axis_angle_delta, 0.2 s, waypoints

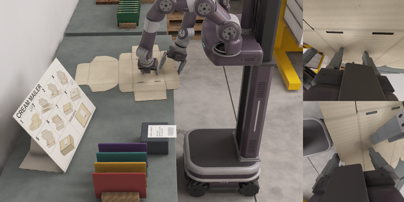R 316 5 14, 37 3 -93, 92 7 38, 94. L 420 39 21, -9 -57 -82, 99 -15 0, 61. Base. Camera 358 1808 1103, 3 -81 -58, -100 -1 -3

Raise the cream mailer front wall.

right position: 0.7 0.0 -0.4; rotation: 0.06 -0.98 0.17 1.1
left position: -0.1 -0.1 -0.6; rotation: 0.40 0.75 -0.52 0.5
base: 0.0 0.0 0.0
